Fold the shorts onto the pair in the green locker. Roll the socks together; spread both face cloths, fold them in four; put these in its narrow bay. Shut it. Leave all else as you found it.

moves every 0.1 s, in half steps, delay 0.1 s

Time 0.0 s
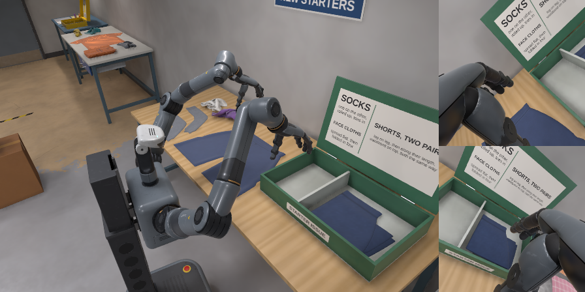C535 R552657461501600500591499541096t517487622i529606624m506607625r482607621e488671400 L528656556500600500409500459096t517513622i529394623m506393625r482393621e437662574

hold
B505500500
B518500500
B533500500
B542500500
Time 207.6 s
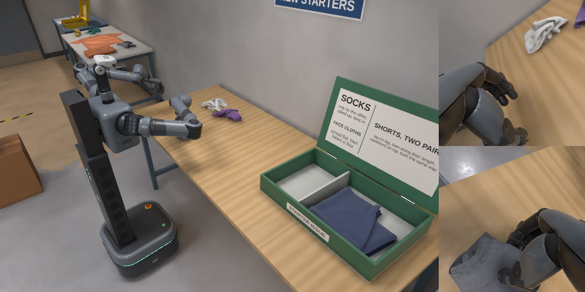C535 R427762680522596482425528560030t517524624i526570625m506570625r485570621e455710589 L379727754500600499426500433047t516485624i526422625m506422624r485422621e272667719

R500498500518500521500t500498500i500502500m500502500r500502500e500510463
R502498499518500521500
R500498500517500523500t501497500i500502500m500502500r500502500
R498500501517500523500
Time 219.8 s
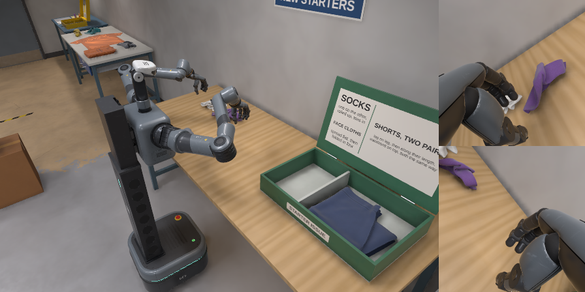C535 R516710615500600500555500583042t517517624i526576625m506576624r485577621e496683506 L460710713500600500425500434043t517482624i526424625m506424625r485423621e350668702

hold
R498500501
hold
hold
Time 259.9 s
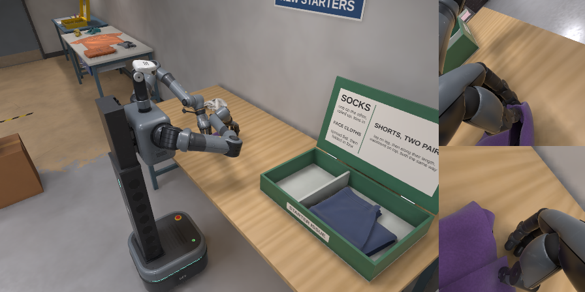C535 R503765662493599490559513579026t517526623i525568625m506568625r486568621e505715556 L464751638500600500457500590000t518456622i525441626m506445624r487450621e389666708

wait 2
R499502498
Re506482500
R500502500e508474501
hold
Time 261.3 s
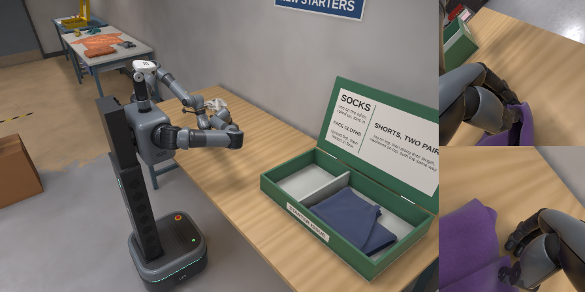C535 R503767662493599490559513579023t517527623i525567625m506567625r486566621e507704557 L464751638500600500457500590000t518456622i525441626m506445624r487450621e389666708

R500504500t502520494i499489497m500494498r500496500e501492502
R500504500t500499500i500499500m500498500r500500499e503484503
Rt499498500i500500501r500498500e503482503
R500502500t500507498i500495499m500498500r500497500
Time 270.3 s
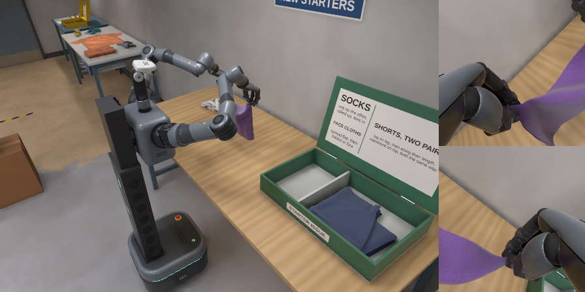C535 R532687619500600500584500555000t514545621i524552624m506558625r487549621e497663517 L501687658500600501408500461000t516456622i524442625m506443625r487451621e395637689

R500500500
hold
hold
hold
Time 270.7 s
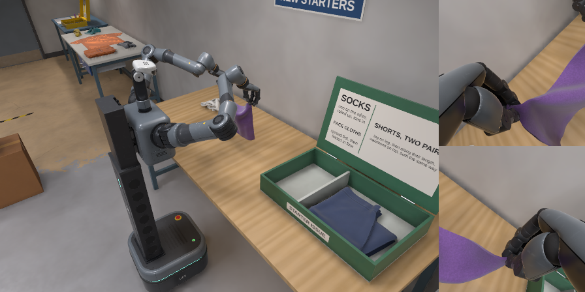C535 R532687619500600500584500555000t514545621i524552624m506558625r487549621e497664517 L501687658500600501408500461000t516456622i524442625m506443625r487451621e395637689

hold
hold
hold
hold
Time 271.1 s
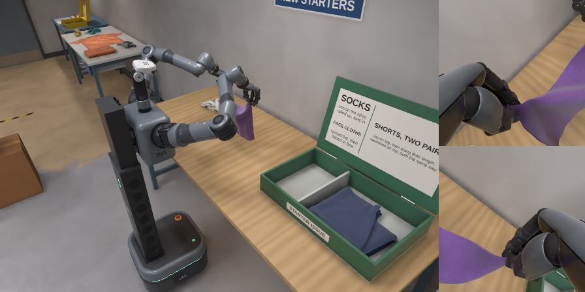C535 R532687619500600500584500555000t514545621i524552624m506558625r487549621e497664517 L501687658500600501408500461000t516456622i524442625m506443625r487451621e395637689

hold
hold
hold
R505500496 L503498500
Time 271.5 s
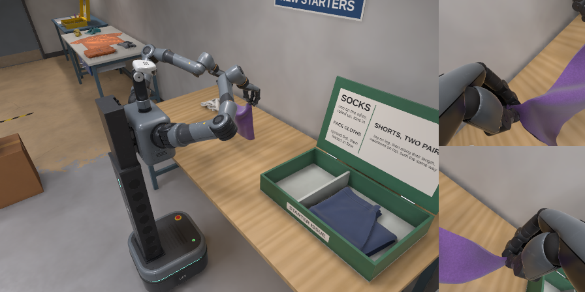C535 R532687619500600500584500555000t514545621i524552624m506558625r487549621e497664517 L501687658500600501408500461000t516456622i524442625m506443625r487451621e395637689

R509500489 L507498502500496500500
R516500484 L510500502500494500500
R517500483 L511500501500494500500
R517498483 L511500501499496498500
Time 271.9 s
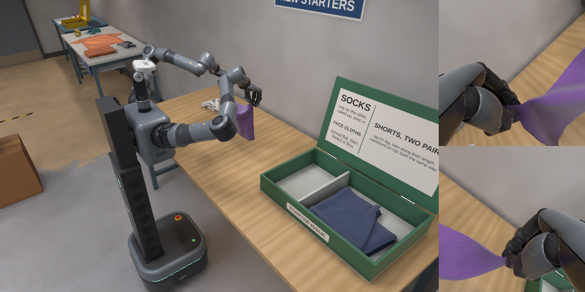C535 R535687616500600501584500555000t514545621i524552624m506558625r487549621e497664516 L503687658500600501409500458000t516456622i524442625m506443625r487451621e397637688

R517498483 L511500501499496498500
R516498484 L510500502500494500500
R516500484498500501500 L510500502500494500500
R515500487 L508500501500496500500
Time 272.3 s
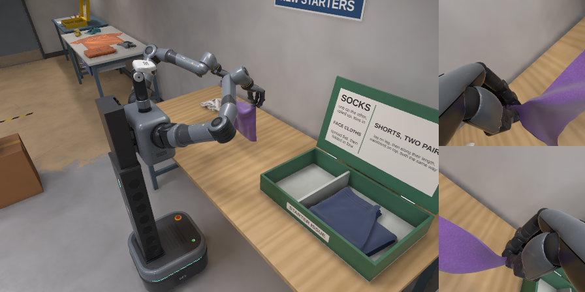C535 R538687613500600500584500555000t514545621i524552624m506558625r487549621e496665514 L505687659500600500411500455000t516456622i524442625m506443625r487451621e399637687

R511500491 L507500502500496500500
R506500495 L504500502
R503500495
hold
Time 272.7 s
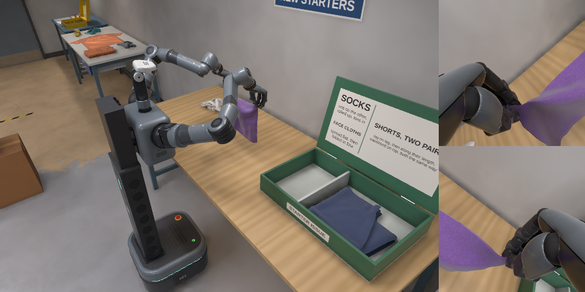C535 R540687611500600500584500555000t514545621i524552624m506558625r487549621e496665513 L506687659500600500412500453000t516456622i524442625m506443625r487451621e400637686

hold
hold
hold
L500498500
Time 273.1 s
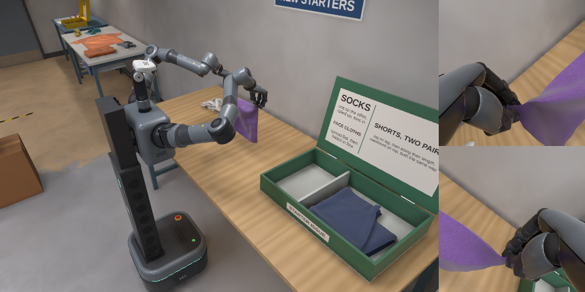C535 R540687611500600500584500555000t514545621i524552624m506558625r487549621e496665513 L506687659500600500412500453000t516456622i524442625m506443625r487451621e400637686

Re510520505
Re516536507
Re519540510
Re519538513
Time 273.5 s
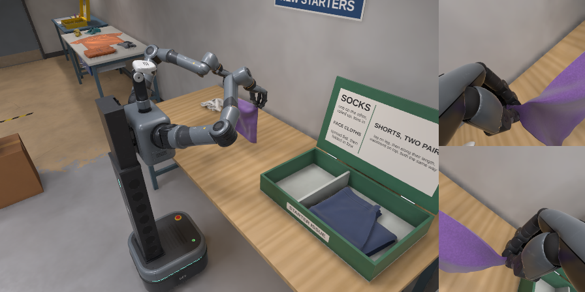C535 R540687611500600500584500555000t514545621i524552624m506558625r487549621e498671514 L506687659500600500412500453000t516456622i524442625m506443625r487451621e400637686

Re517542511
Re519546516
Re520552520 L500500500
R501502502e519550526
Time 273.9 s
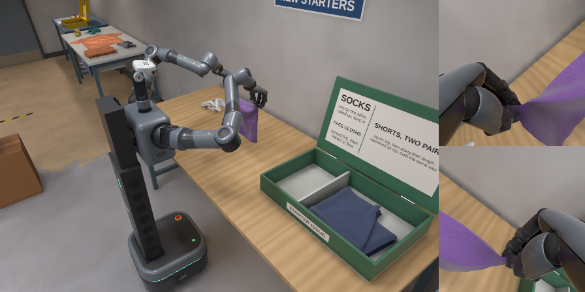C535 R540687611500600500584500555000t514545621i524552624m506558625r487549621e502680517 L506687659501600500412501453000t516456622i524442625m506443625r487451621e400637686

R511502504e514534522 L511502504500498500500
R522504505 L521504509500496500500
R538506507 L534508513498494501500e528500487
R549508508 L545510517500494500500
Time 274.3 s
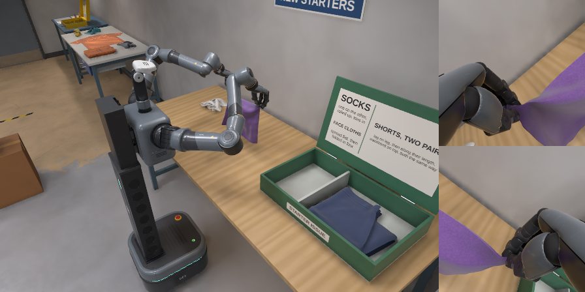C535 R545688612500600500584500555000t514545621i524552624m506558625r487549621e504685521 L511688660500600500413500451000t516456622i524442625m506443625r487451621e404637685

R555512509 L550512516500492500500
R555516509 L551516514500492500500
R553516507 L550518513500494500500
R552516503 L550518510500494500500
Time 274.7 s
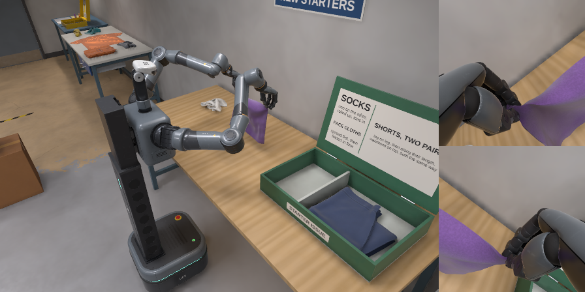C535 R557691614500600500584501555000t514545621i524552624m506558625r487549621e506686526 L522691663499600500415499447000t516456622i524442625m506443625r487451621e414640682

R552520500 L549518506
R553522497 L548520501e542516478
R551524496 L548524498e540516476
R547528494 L544528499
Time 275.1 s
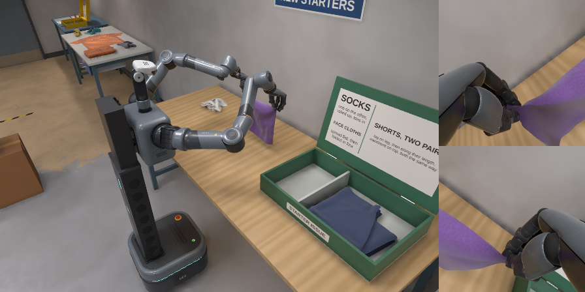C535 R568695614499600500584501555000t514545621i524552624m506558625r487549621e507688530 L532696664499600499416499446000t516456622i524442625m506443625r487451621e423644677

R535536494 L531536500
R517546496 L517546499
R501550492 L502550496
R488550489 L488552492
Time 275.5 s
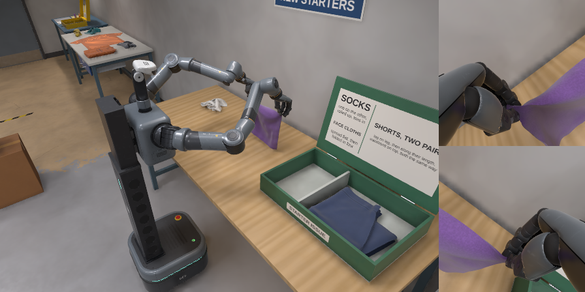C535 R573705613500600500584500555000t514545621i524552624m506558625r487549621e507692529 L537705663499600499416499446000t516456622i524442625m506443625r487451621e428648676

R479546484 L477548488e489498509
R472544482 L469544485
R467538476 L465538480
R462534474 L462536477
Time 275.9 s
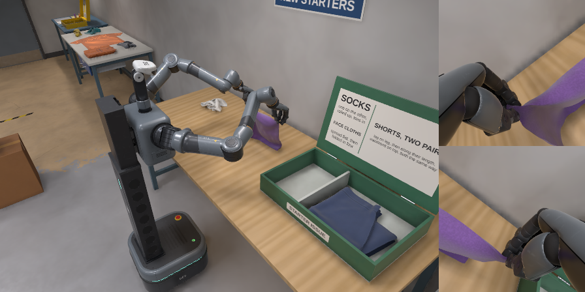C535 R567714609500600500584500555000t514545621i524552624m506558625r487549621e504696520 L531715659500600500416500446000t516456622i524442625m506443625r487451621e426648678

R462534474 L462536477
R462534474e478498456 L462536477
R464536476500500500500e476492453 L462536477
R464536476e477494457 L462538477e491498502
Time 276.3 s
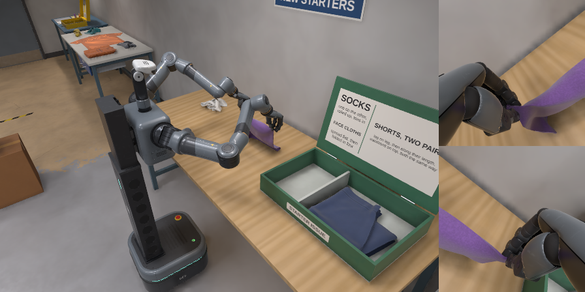C535 R559722604501600500583499555000t514545621i524552624m506558625r487549621e500696510 L524722654500600500416500446000t516456622i524442625m506443625r487451621e423646680

R462538474 L462538477
R465532474 L465532477
R462536474 L462538477
R464536476 L462536477
